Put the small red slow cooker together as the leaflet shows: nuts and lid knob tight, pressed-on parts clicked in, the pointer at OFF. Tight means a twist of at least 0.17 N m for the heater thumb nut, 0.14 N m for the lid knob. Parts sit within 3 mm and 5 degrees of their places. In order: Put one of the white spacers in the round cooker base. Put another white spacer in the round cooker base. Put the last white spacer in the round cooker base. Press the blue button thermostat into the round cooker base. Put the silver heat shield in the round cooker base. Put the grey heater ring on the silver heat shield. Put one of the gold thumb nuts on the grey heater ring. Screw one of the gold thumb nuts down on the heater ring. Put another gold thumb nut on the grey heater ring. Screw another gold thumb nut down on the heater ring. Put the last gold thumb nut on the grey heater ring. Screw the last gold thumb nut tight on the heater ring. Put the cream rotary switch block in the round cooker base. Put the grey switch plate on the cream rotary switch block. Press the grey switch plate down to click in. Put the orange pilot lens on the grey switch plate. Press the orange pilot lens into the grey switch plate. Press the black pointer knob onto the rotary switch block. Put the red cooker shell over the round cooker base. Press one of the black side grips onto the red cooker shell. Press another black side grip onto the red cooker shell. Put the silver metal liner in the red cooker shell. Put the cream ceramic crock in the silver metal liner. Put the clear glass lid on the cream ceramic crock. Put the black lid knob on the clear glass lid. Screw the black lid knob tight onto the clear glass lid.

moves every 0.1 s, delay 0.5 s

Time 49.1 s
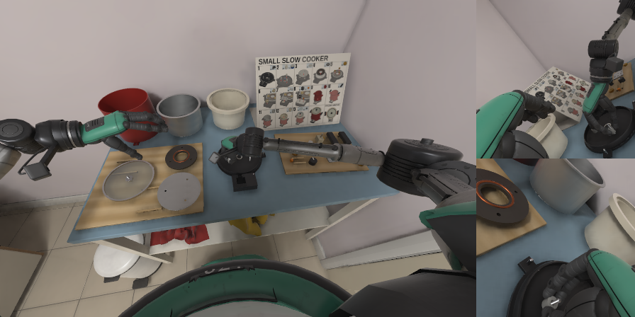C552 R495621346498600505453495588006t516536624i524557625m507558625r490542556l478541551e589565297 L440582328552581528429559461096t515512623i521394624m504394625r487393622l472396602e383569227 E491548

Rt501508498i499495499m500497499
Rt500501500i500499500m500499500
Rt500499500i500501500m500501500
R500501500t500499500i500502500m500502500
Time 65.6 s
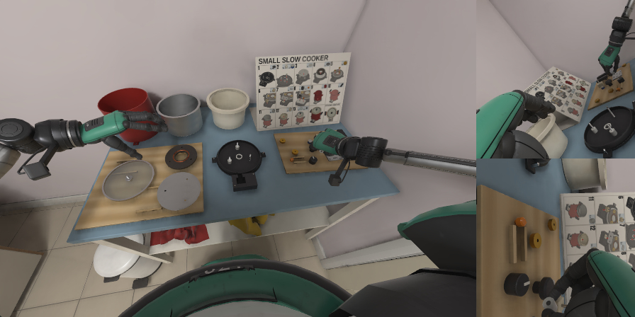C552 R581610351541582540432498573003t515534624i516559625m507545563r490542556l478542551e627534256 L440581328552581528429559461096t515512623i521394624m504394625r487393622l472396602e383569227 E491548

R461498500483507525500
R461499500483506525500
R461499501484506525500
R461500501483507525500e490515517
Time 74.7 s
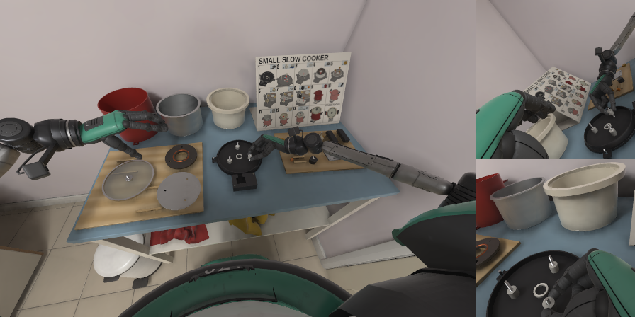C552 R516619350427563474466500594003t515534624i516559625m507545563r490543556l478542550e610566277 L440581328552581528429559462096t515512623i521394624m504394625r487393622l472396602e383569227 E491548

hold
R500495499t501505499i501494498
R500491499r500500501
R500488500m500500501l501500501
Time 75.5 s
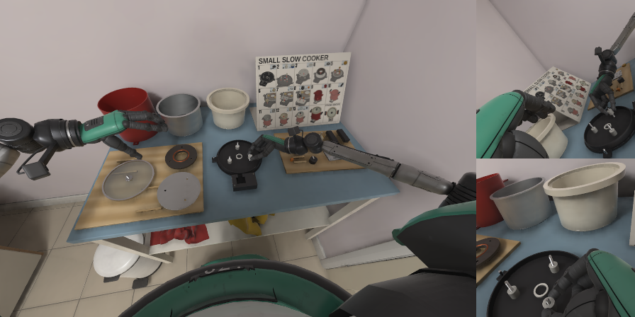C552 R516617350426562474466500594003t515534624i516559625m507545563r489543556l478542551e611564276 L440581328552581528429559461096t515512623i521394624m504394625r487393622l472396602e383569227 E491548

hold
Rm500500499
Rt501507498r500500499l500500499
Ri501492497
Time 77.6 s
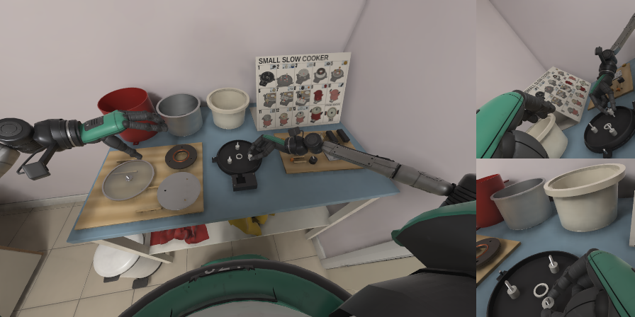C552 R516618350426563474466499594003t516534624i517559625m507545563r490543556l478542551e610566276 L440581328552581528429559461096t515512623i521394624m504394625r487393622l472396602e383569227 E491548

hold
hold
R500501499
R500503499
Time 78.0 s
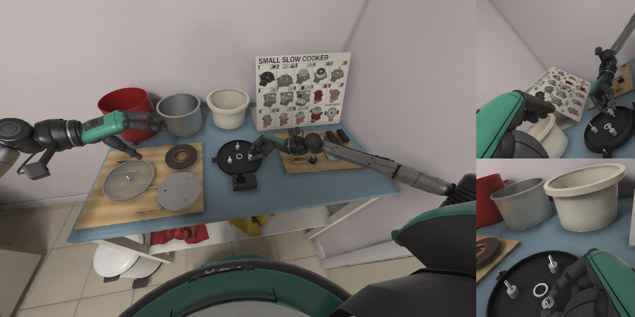C552 R517618350427563474466499594003t516534624i517559625m507545563r490543556l478542551e610566276 L440581328552581528429559461096t515512623i521394624m504394625r487393622l472396602e383569227 E491548

R500505499
R500507499
R500499500
hold
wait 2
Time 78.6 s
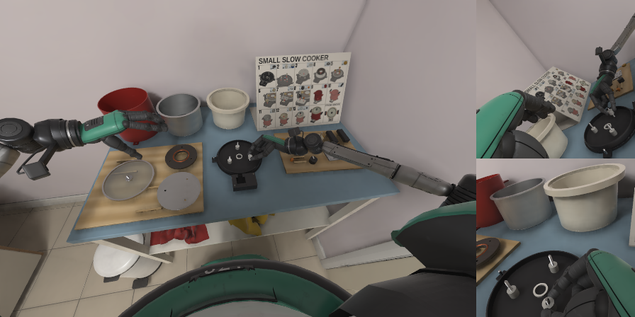C552 R517619350427563474466499594003t516534624i517559625m507545563r490543556l478542550e610566276 L440581328552581528429559461096t515512623i521394624m504394625r487393622l472396602e383569227 E491548

R500500499
hold
R500498499t501508498i500493498
R499494499
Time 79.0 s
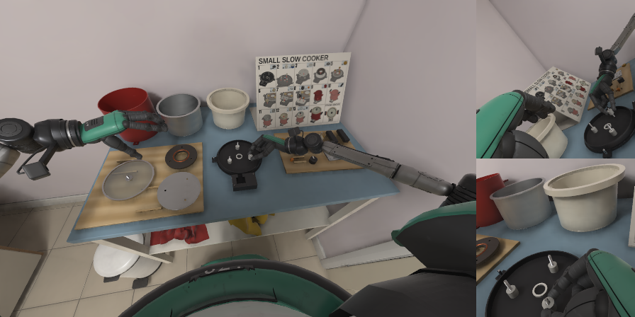C552 R517618350427563474466499594003t516534624i517559625m507545563r490543556l478542551e610566276 L440581328552581528429559461096t515512623i521394624m504394625r487393622l472396602e383569227 E491548

R499490500
R500488500
R501489500
R500490500
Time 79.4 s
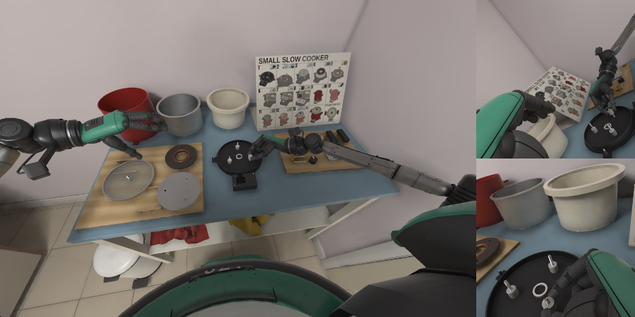C552 R517618350427563474466499594003t516534624i516559625m507545563r490543556l478542551e610566276 L440581328552581528429559461096t515512623i521394624m504394625r487393622l472396602e383569227 E491548

R500491500t501508497i501491497
R500495500
R500498500
hold
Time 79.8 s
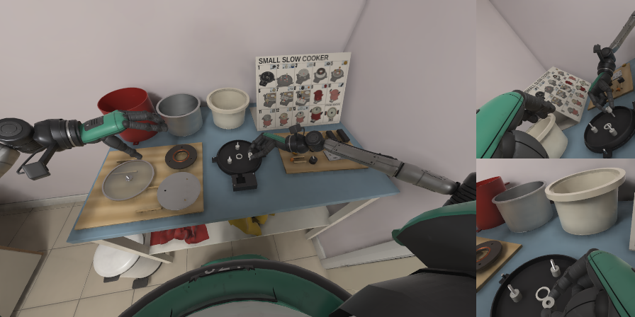C552 R517614350426563474466499594003t516534624i516560625m507545563r490543556l478542551e612564276 L440581328552581528429559461096t515512623i521394624m504394625r487393622l472396602e383569227 E491548

hold
R501501500
R501503500
R500504499
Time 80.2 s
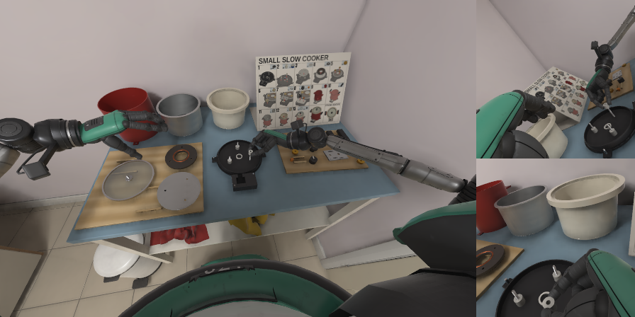C552 R517612350426563474466499594003t516534624i516559625m507545563r490543556l478542551e612563276 L440581328552581528429559461096t515512623i521394624m504394625r487393622l472396602e383569227 E491548

R500505499
R501506500
R501506500
R500506499
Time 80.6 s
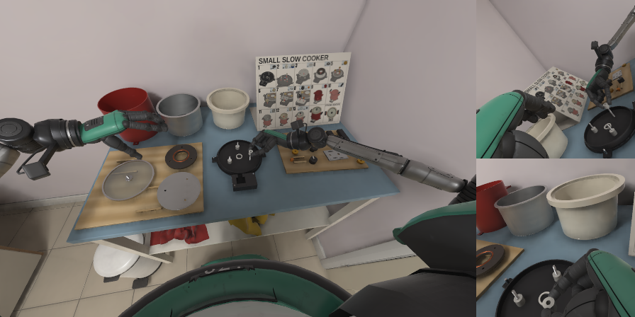C552 R517612350426563474466499594003t516534624i516559625m507545563r490543556l478542551e612563276 L440581328552581528429559461096t515512623i521394624m504394625r487393622l472396602e383569227 E491548

R500506499
R500505499
R500505500
R500506500
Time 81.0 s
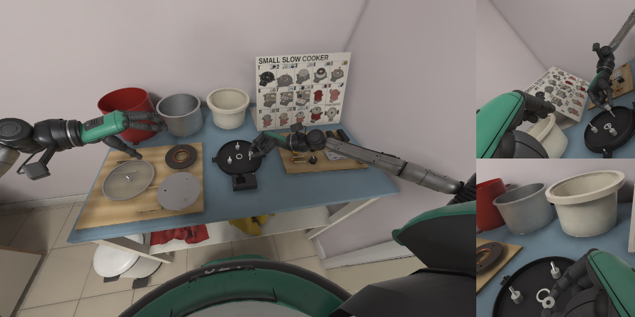C552 R517615350426563474466499594003t516534624i516559625m507545563r490543556l478542551e611564276 L440581328552581528429559461096t515512623i521394624m504394625r487393622l472396602e383569227 E491548

R500506499
R500505499
R500500500
hold
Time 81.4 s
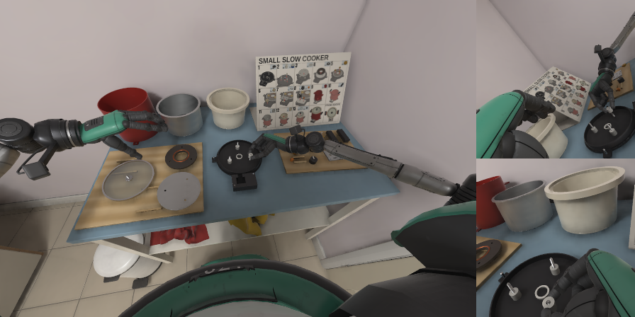C552 R517617349426562474466499594003t516534624i516559625m507545563r490543556l478542551e611565276 L440581328552581528429559461096t515512623i521394624m504394625r487393622l472396602e383569227 E491548

hold
hold
hold
hold
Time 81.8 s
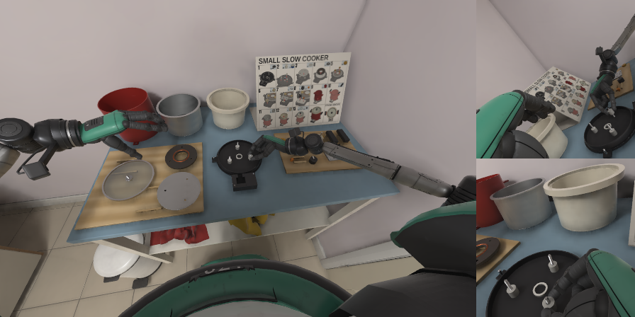C552 R517618350427563474466499594003t516534624i516559625m507545563r490543556l478542550e610566276 L440581328552581528429559461096t515512623i521394624m504394625r487393622l472396602e383569227 E491548

hold
R500501500
R500504499
R500506499499500501500
R500500500500500500500
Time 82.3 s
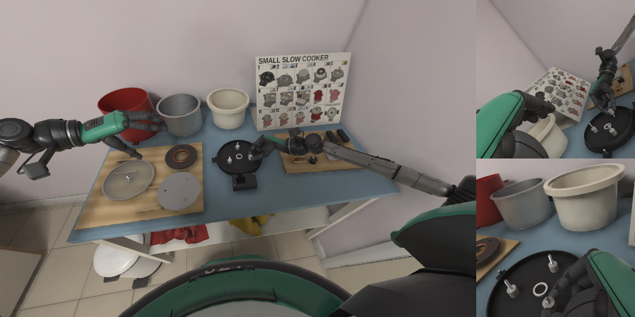C552 R517618350427563474466499594003t516534624i516559625m507545563r490543556l478542550e610566276 L440581328552581528429559461096t515512623i521394624m504394625r487393622l472396602e383569227 E491548

hold
R500500500499500501500
Rt500509498
hold
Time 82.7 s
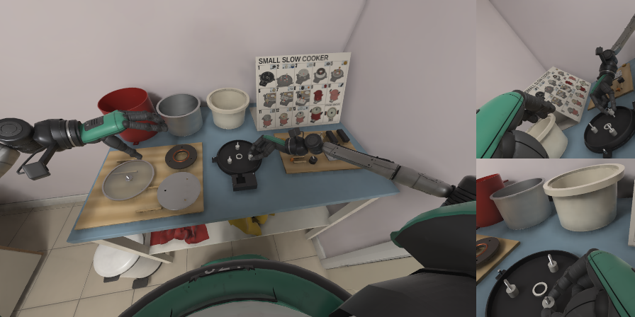C552 R517619350426563474466499594003t516534624i516559625m507545563r490543556l478541550e610567276 L440581328552581528429559462096t515512623i521394624m504394625r487393622l472396602e383569227 E491548

hold
R499495499
R499491499
R500488500
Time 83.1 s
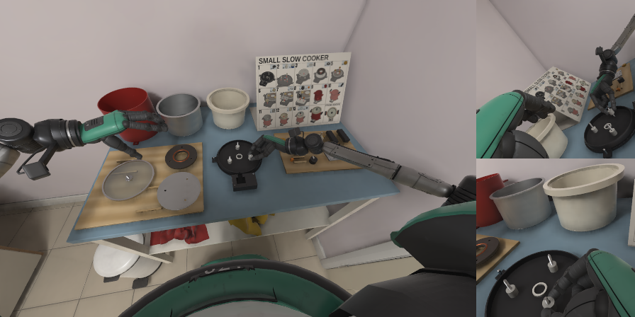C552 R517618350427563474466499594003t516534624i516559625m507545563r490543556l478542550e610566275 L440581328552581528429559461096t515512623i521394624m504394625r487393622l472396602e383569227 E491548

R501488500
R501489500
R500490500
R500493500
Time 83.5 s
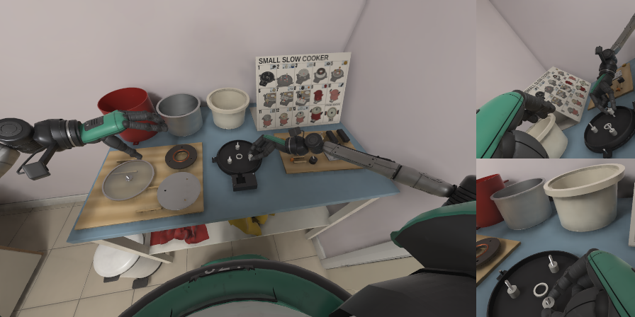C552 R517617349426563474466499594003t515534624i516559625m507545563r490543556l478542551e611565275 L440581328552581528429559461096t515512623i521394624m504394625r487393622l472396602e383569227 E491548

hold
hold
hold
R499501500499499500500
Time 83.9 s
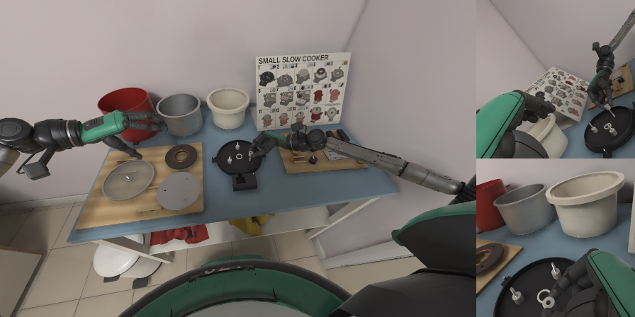C552 R517612349426562474466499594003t515534624i516559625m507545563r490543556l478542551e612563276 L440581328552581528429559461096t515512623i521394624m504394625r487393622l472396602e383569227 E491548

R498503500
R498505500499499500500
R498506500498499499500
R499505500
R499505500
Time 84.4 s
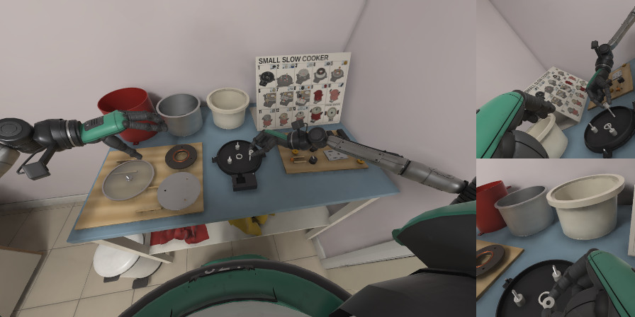C552 R517612349426562474466500594003t515534624i516559625m507545563r490543556l478542551e612563276 L440581328552581528429559461096t515512623i521394624m504394625r487393622l472396602e383569227 E491548

R499506499
R500506499
R499498500
R499495500
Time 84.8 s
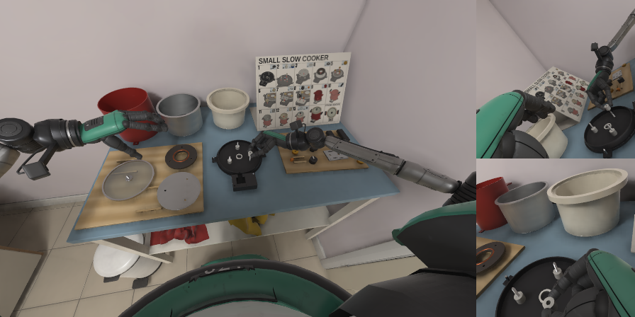C552 R516614349427562471465502594003t515534624i516559625m507545563r490543556l478542551e611564277 L440581328552581528429559461096t515512623i521394624m504394625r487393622l472396602e383569227 E491548

hold
hold
hold
hold
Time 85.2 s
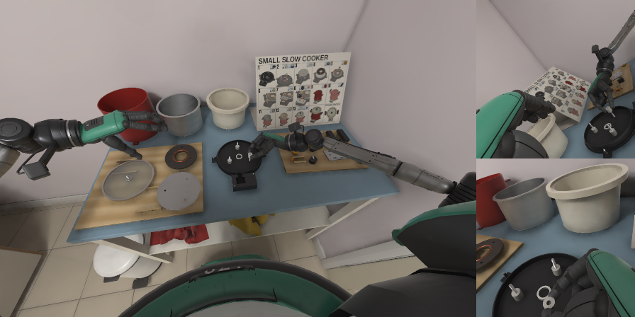C552 R516616349427562471465502594003t515534624i516559625m507545563r490543556l478542551e610565277 L440581328552581528429559461096t515512623i521394624m504394625r487393622l472396602e383569227 E491548

hold
R500503500
R500505500
R500506499
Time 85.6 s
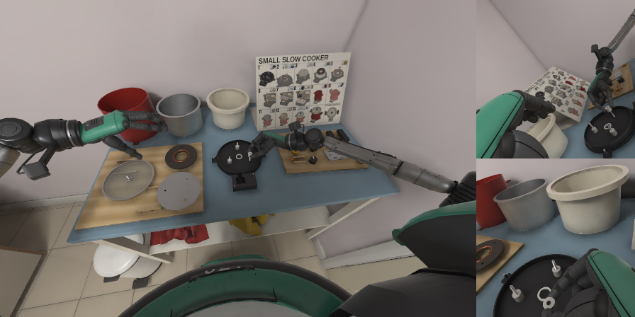C552 R516615349427562471465502594003t515534624i516559625m507545563r490543556l478542551e610565277 L440581328552581528429559461096t515512623i521394624m504394625r487393622l472396602e383569227 E491548

R500505500
R500505500
R500505500
R500505500
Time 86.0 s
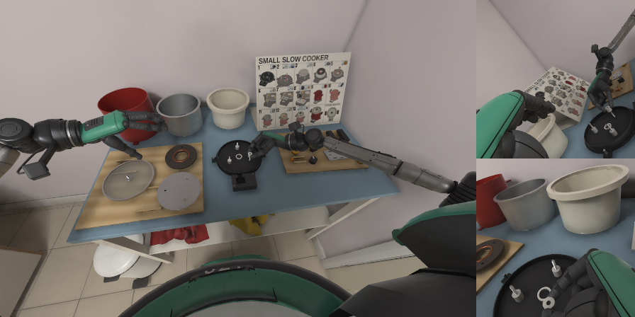C552 R516616349427562471465502594003t515534624i516559625m507545563r490543556l478542551e610565277 L440581328552581528429559461096t515512623i521394624m504394625r487393622l472396602e383569227 E491548

R500506500
R500500500
hold
hold
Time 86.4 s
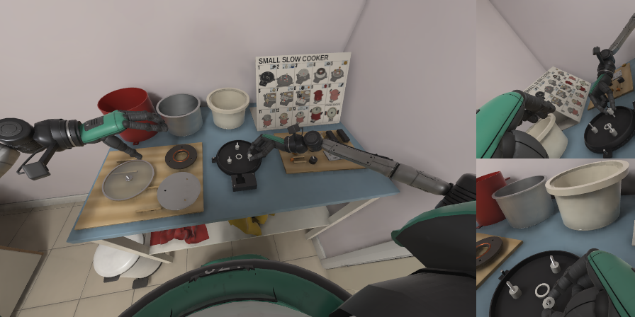C552 R516618349427562471465502594003t515534624i516559625m507545563r490543556l478542551e609567276 L440581328552581528429559461096t515512623i521394624m504394625r487393622l472396602e383569227 E491548

hold
hold
hold
R500495499t501507498i501493498
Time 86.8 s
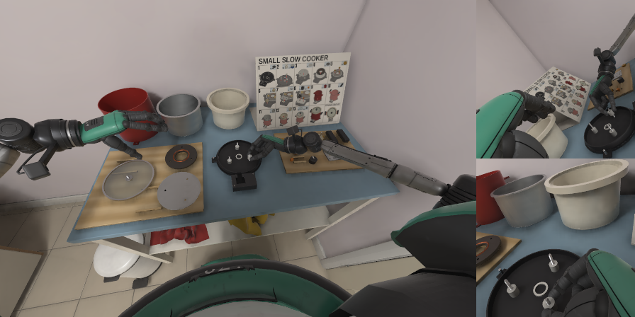C552 R516618350428563472465502594003t515534624i516559625m507545563r490543556l478542550e609567277 L440581328552581528429559461096t515512623i521394624m504394625r487393622l472396602e383569227 E491548

R500491499t501506498i501494498
R500488500m500500501r500500501l500500501
R499488500
R499488500
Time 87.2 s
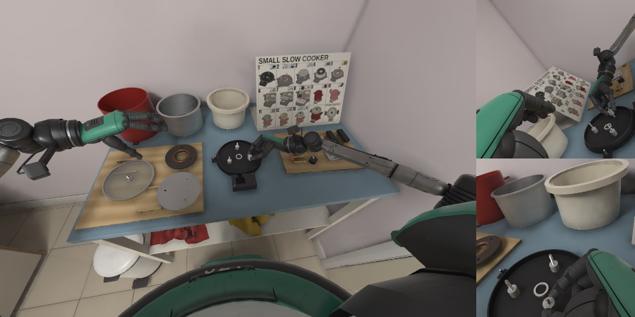C552 R516618350427563471465502594003t515534624i516559625m507545563r490543556l478542550e609567277 L440581328552581528429559461096t515512623i521394624m504394625r487393622l472396602e383569227 E491548

R500490500i501493498
Rt501507498l501500500
R500498500r500500499
hold
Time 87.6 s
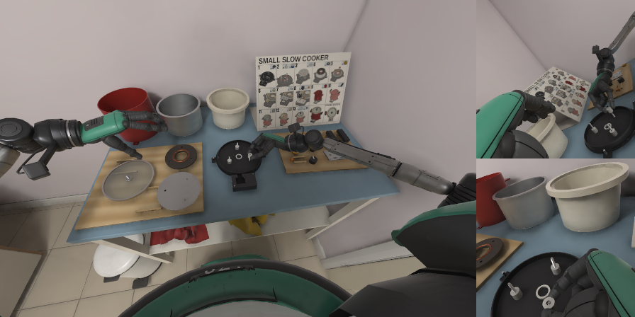C552 R516615349427562471465502594003t515534624i516560625m507545563r490543557l478542551e611565276 L440581328552581528429559461096t515512623i521394624m504394625r487393622l472396602e383569227 E491548

Ri501492498m500500499
R500500500t501508498
R500502500
R501504501r500501499
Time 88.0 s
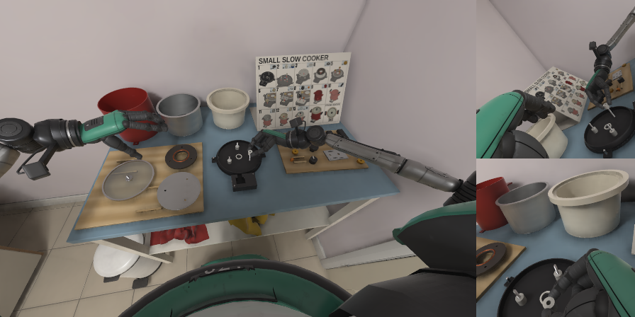C552 R516611349427562471465502594003t515534624i516560625m507545564r490543557l478542551e611564276 L440581328552581528429559461096t515512623i521394624m504394625r487393622l472396602e383569227 E491548

R501505501i501491497
R500506500
R500506500t501509497
R500506500
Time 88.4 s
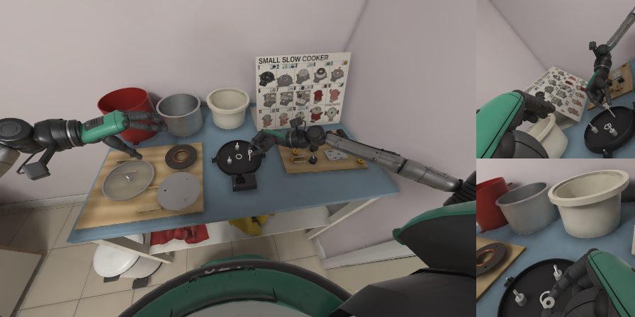C552 R516612349427562471465502594003t515534624i516560625m507545563r490543557l478542551e611564277 L440581328552581528429559461096t515512623i521394624m504394625r487393622l472396602e383569227 E491548

R500505500
R500505500
R500505500
R500506500
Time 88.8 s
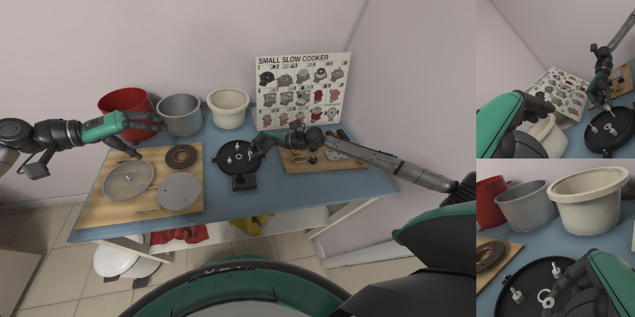C552 R516614350427562471465502594003t515534624i516559625m507545563r490543556l478542551e610565276 L440581328552581528429559461096t515512623i521394624m504394625r487393622l472396602e383569227 E491548

R500506500
R500506500
R500505500
R500499500
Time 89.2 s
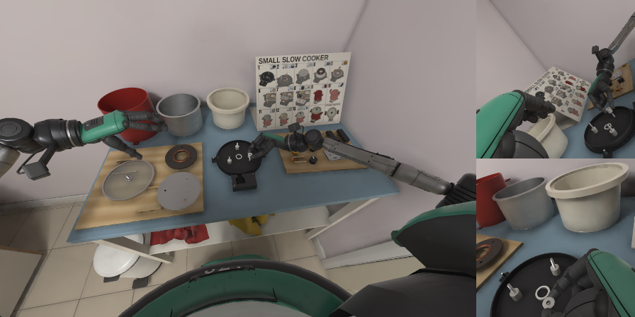C552 R516617350427562471465502594003t515534624i516559625m507545563r490543556l478542551e610566276 L440581328552581528429559461096t515512623i521394624m504394625r487393622l472396602e383569227 E491548

hold
hold
R500500500
hold
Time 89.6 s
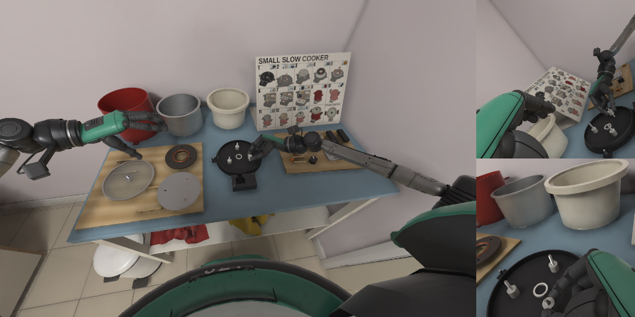C552 R516619350427563471465502594003t515534624i516559625m507545563r490543556l479542551e609568277 L440581328552581528429559461096t515512623i521394624m504394625r487393622l472396602e383569227 E491548

hold
hold
R500502500
R500505500
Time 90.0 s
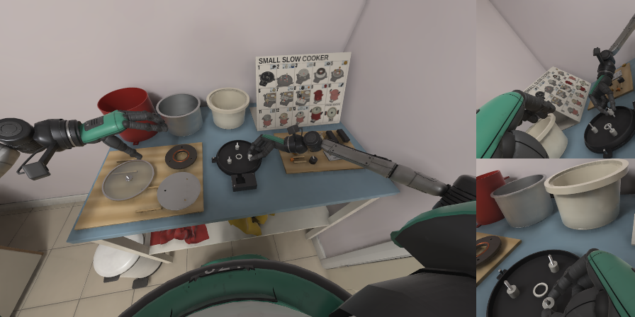C552 R516618350427562471465502594003t515534624i516559625m507545563r490543556l478542551e609567276 L440581328552581528429559461096t515512623i521394624m504394625r487393622l472396602e383569227 E491548

R500507500
R500499500
hold
hold
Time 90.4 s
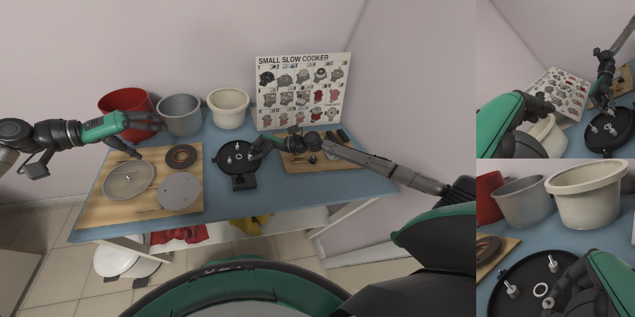C552 R516618350427562471465502594003t515534624i516559625m507545563r490543556l479542551e609567276 L440581328552581528429559461096t515512623i521394624m504394625r487393622l472396602e383569227 E491548

hold
hold
hold
R500495499
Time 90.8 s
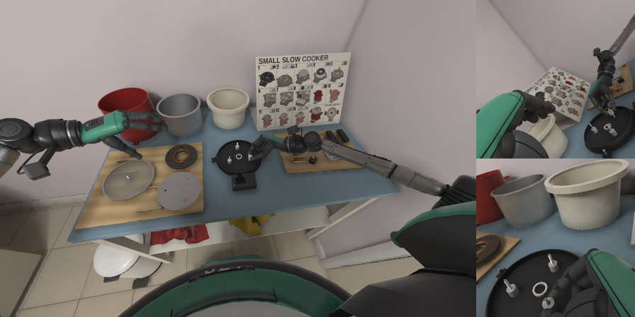C552 R516618350428563471465502594003t515534624i516559625m507545563r490543556l478542551e609567276 L440581328552581528429559461096t515512623i521394624m504394625r487393622l472396602e383569227 E491548

R500491499
R500489500
R500489500
R500488500
